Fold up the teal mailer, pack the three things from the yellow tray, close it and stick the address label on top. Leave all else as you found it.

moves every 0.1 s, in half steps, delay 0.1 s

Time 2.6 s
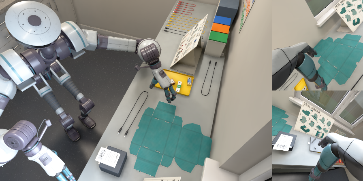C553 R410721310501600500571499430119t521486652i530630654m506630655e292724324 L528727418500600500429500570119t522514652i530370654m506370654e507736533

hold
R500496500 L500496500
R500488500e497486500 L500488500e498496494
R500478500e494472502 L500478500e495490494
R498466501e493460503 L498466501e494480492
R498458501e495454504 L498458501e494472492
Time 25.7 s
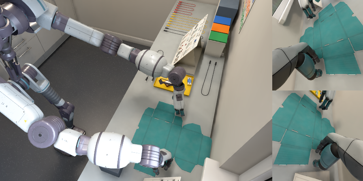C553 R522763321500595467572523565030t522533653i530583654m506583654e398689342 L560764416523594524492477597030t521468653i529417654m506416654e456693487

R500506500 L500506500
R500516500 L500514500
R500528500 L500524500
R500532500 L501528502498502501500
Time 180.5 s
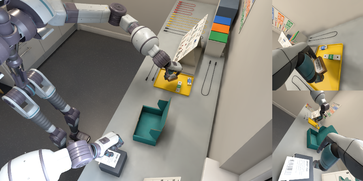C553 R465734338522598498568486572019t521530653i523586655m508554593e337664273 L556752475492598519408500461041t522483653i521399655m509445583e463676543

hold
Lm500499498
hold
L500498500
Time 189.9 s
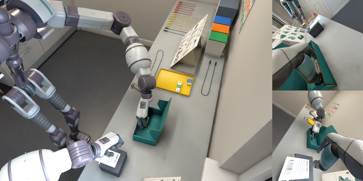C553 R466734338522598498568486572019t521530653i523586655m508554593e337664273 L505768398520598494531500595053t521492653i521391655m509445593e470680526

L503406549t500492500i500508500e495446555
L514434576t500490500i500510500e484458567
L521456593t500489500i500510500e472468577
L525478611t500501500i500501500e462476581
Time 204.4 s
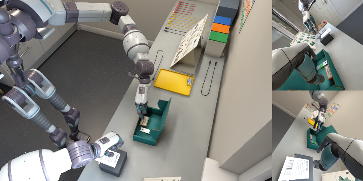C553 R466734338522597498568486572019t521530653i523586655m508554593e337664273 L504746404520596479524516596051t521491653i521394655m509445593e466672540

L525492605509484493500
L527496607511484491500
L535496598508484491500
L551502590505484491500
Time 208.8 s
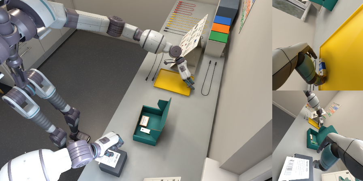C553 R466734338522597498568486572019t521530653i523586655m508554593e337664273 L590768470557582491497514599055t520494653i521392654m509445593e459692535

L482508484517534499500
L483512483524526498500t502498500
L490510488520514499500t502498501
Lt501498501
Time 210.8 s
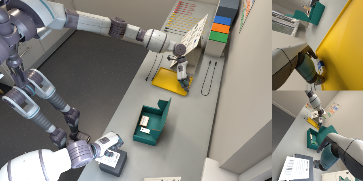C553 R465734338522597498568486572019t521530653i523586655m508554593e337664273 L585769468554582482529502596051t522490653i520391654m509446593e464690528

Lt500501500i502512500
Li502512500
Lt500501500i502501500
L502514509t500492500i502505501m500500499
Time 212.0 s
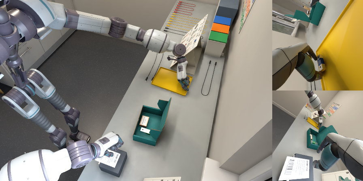C553 R465734338522598498568486572019t521530653i523586655m508554593e337664273 L585768468554582482529502596017t522466651i522411653m509446584e464690528

L475428497t499517503i498486502m500500508
L463418492i497482503m499498509
L469446494t499518503m500500508
Lm500500504
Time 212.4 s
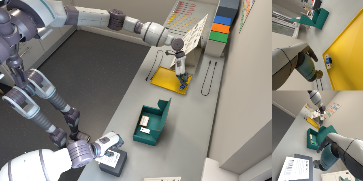C553 R466734338522597498568486572019t521530653i523586655m508554593e337664273 L579755467554582484529500596029t522475653i521406654m508445590e461684541

Lm500500502
L503504498
hold
hold
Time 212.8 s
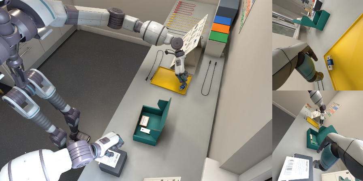C553 R466734338522598498568486572019t521530653i523586655m508554593e337664273 L579754467554583484529500596034t521479653i521405654m509446593e460683543

L498500501
hold
hold
L489478496
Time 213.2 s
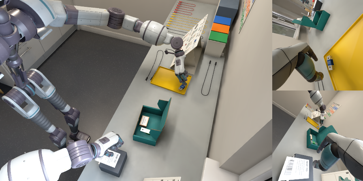C553 R465734338522597498568486572019t521530653i523586655m508554593e337664273 L578754467554583484529500596034t521479653i521405654m509446593e460683543

R500500500 L479458493
L481462495
hold
hold
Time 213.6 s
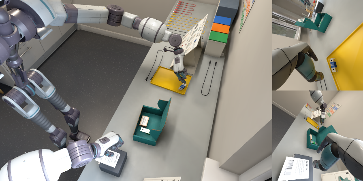C553 R465734338522597498568486572019t521530653i523586655m508554593e337664273 L575748466554583484529500596034t521479653i521405654m509446593e459680547

L503502500
hold
hold
hold
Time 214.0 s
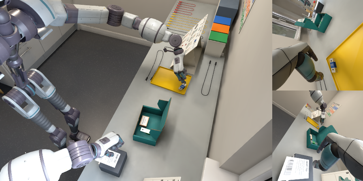C553 R466734338522598498568486572019t521530653i523586655m508554593e337664273 L575748466554583484529500596034t521479653i521405654m509446593e459680547

L498498501
hold
L498500501
hold
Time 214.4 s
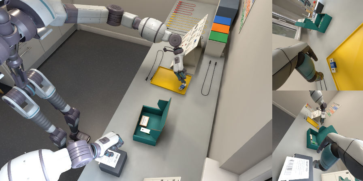C553 R466734338522597498568486572019t521530653i523586655m508554593e337664273 L575748466554583484529500596034t521479653i521405654m509446593e459680548

hold
hold
L498510497501486507500t500497500i500503500
L495518494498472514500t500496500
L493524491498464517500t500489498i501509499m500500498
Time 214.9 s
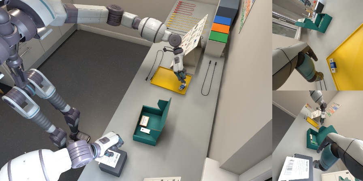C553 R466734338522597498568486572019t521530653i523586655m508554593e337664273 L575749466553584485526500597033t521479653i521405654m509446593e458680548

L492522493497464515500t500499500i500501500m500500501e499488508
L493522491497464515500m500500501
L494522492498462514500
L491526489497462515500
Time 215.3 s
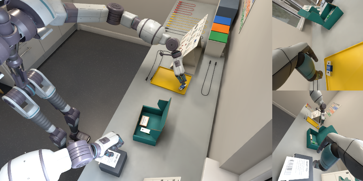C553 R466734338522597498568486572019t521530653i523586655m508554593e337664273 L573753465545589496501504600027t521474653i522408654m509446593e458678549

L494522489497464515500
L494520489497464515500
L493522488498464514500
L494522489498466514500
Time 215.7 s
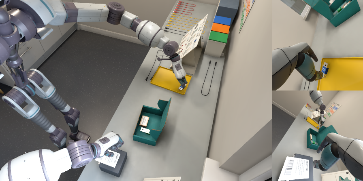C553 R466734338522598498568486572019t521530653i523586655m508554593e337664273 L572758464535593505474504597029t521476653i522408654m509446593e460676548

L494524489498470514500
L497530493499480508500
L500538497e506508488
L501540502
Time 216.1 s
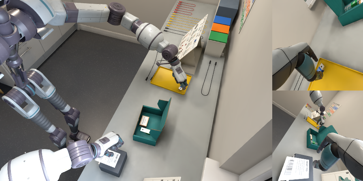C553 R465734338522598498568486572019t521530653i523586655m508554593e337664273 L570763462525596511455502589029t521476653i522408654m509446593e461677546

L501534504500500500500
L497520512
L495508522
L488502530
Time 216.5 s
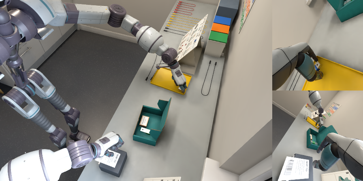C553 R466734338522598498568486572019t521530653i523586655m508554593e337664273 L570770463525596511454502589028t521475653i522408654m509446593e461679544

L482502529t500501500
L480502529i500501500
L482502525
L487502516t500502500
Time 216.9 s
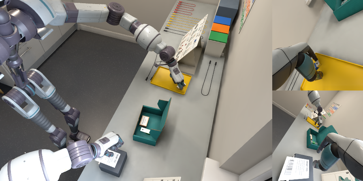C553 R465734338522597498568486572019t521530653i523586655m508554593e337664273 L567770468525596511454502589029t521475653i522407654m509446593e459678549

hold
Li500501500
hold
Lt501501500
L507502497500504500500t501500500
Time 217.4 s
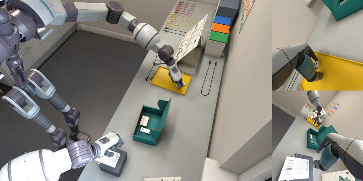C553 R465734338522598498568486572019t521530653i523586655m508554593e337664273 L565770470525596511454502589030t521477653i522407655m509446593e457677551

L518502491503512500500t501495500i501504500m500500499
L531504491503512500500t501489499i501510499m500500496
L537504498t501483497i502515497
L531504503500502500500t500502500i500497500m500500502
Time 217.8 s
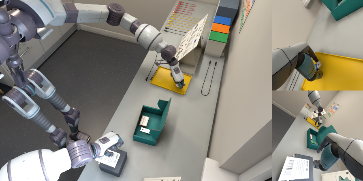C553 R465734338522597498568486572019t521530653i523586655m508554593e337664273 L570770469525596511460500592020t522470653i523415654m509446590e459678548

L517502505t500509501i499492501m500500503
Lt499513502i498489502
Lt500509501i499493501m500500501
Lt500497501i500502501
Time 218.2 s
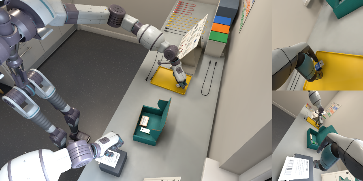C553 R465734338522597498568486572019t521530653i523586655m508554593e337664273 L572770470525596511460500592027t521476653i522410654m509446592e461680545

Lt501490500i501508500
Lt500486500i501512500
Lt501486500i502512500
Lt501495500i501506500
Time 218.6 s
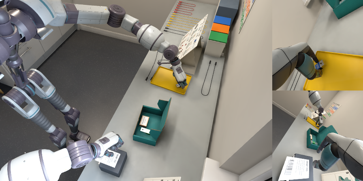C553 R465734338522597498568486572019t521530653i523586655m508554593e337664273 L573770470525596511460500592015t521466654i523416655m509446593e461680545

Lt501493498i501509498m500500498
Lt502486495i503516495m500501496
Lt502480493i504522492
L500492503m500500496
L500466503t502479493i504523492m500500496e503476510
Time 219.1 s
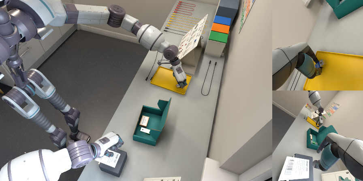C553 R465734338522598498568486572019t521530653i523586655m508554593e337664273 L573770469526596510460501592007t522461653i524421655m509447590e461680545

L497438500t502481494i503519494m500500496
L488418494t502480494i503521494m500500496
L472420494t502479493i503522493m500500496
L469418494m500500496
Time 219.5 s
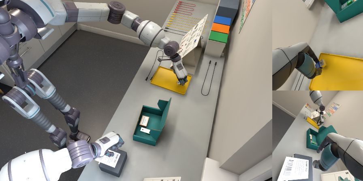C553 R466734338522597498568486572019t521530653i523586655m508554593e337664273 L572760470525596511460500592007t522462653i524421655m509446585e460674549

L478432495m500500497
L488466497
Lm500499498
hold
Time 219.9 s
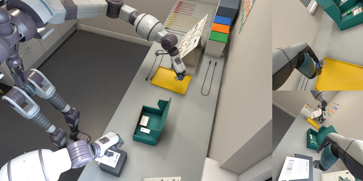C553 R465734338522597498568486572019t521530653i523586655m508554593e337664273 L567748468526596511460500592007t521461652i525422655m509446580e458669554

hold
hold
hold
L463496479500514500500e496492511
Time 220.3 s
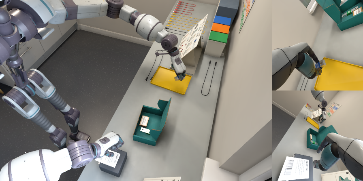C553 R466734338522598498568486572019t521530653i523586655m508554593e337664273 L567748468525596511460500592008t521461652i525422655m509445579e458669554

L427494456500528500500e488490520
L405492442500534500500t504479493m500499500e485494522
L405490442500534500500e487496518
L404494444500534500500e490500513
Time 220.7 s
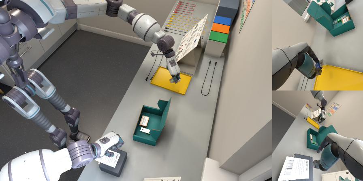C553 R466734338522597498568486572019t521530653i523586655m508554593e337664273 L556747461527596507474500597008t521461652i525422655m509445579e456667558

L407494444498536501500e492500512
L407492444500536503500
L407496444500534503500
L407492441500534500500
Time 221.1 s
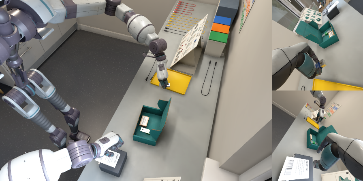C553 R466734338522598498568486572019t521530653i523586655m508554593e337664273 L537746450528596501498500600008t522461652i525422655m509444579e454667560

L407494441498534501500
L416494437500530503500e510506484
L427496431500526503500e519508472
L442498418501520502500e526514459
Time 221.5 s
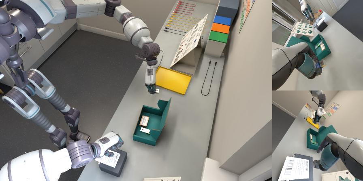C553 R465734338522598498568486572019t521530653i523586655m508554593e337664273 L519745438527596494520500598008t522461652i525422655m509444579e455669559

L453506409501512502500e530522448
L466504399498506501500e536524436
L475504395e537524427
L479506394e536524420
